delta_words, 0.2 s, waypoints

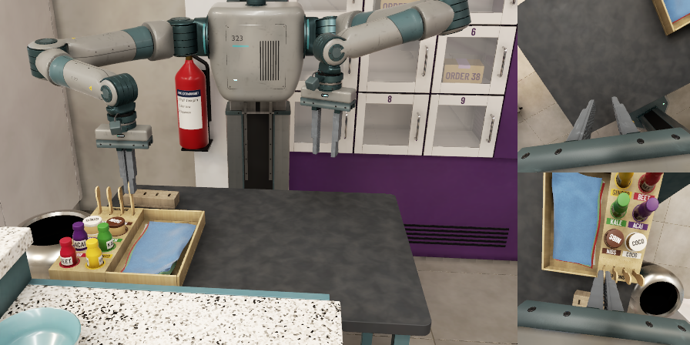R -334 613 1264, 0 100 1, -100 0 9, 3. L 168 532 1311, -1 100 -1, -90 0 44, 38. Base. Camera 731, 0 41 91, 100 1 0

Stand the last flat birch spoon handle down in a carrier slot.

R down 7 tipaway 0 open 1 B500500500
